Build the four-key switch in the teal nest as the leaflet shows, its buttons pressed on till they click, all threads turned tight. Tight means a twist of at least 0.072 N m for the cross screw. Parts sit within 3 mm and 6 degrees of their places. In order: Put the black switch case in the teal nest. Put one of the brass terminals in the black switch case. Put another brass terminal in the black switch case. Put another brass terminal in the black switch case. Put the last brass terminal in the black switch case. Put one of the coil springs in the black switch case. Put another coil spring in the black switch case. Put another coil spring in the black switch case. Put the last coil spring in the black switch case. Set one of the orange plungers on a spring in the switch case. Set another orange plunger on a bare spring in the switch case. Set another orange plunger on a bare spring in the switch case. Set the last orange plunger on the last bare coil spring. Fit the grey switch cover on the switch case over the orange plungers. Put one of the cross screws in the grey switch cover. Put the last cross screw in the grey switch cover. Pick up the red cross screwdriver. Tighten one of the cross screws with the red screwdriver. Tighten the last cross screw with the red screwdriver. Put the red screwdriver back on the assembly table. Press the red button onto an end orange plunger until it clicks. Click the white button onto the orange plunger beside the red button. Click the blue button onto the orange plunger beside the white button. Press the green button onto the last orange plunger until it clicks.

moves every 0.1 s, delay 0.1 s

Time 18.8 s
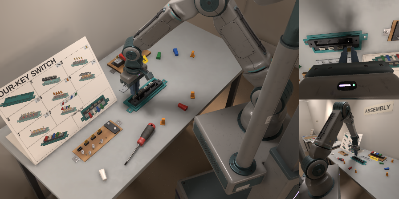C549 R486762489500600499434500425011e547642477

hold
R500500500
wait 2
R501501500
R501503499
R501505500
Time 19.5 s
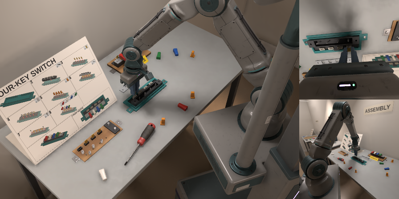C549 R486762489500600499434500425011e547642477

R501506500
R501506500
R501506499
R500506500
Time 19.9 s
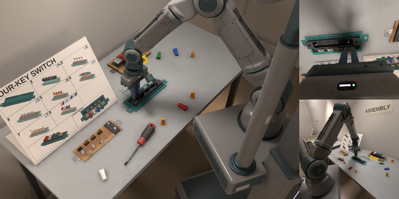C549 R486764489500600499434500425011e546643477

R500506500
hold
hold
R500501500500500500510
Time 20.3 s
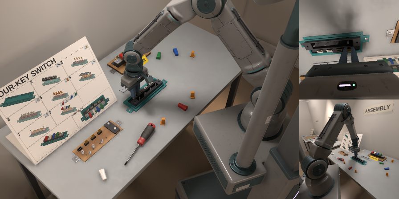C549 R486766488500600499433500425011e545644477

R500501500500500500508
hold
hold
hold
R500495500
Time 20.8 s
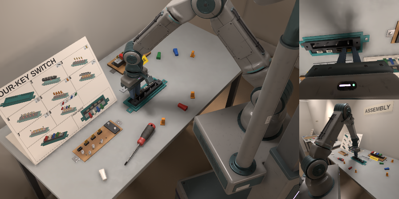C549 R486766488500600499433500425019e545644477

R500489500
R495481493
R488475483500500500503
R477476469
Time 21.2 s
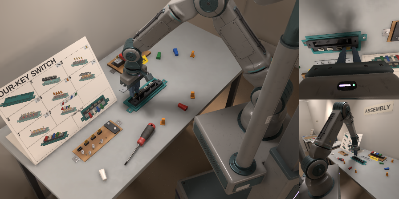C549 R485761487500600499433500425019e547642476

R468484457
R462494449
R460499447
R460500447
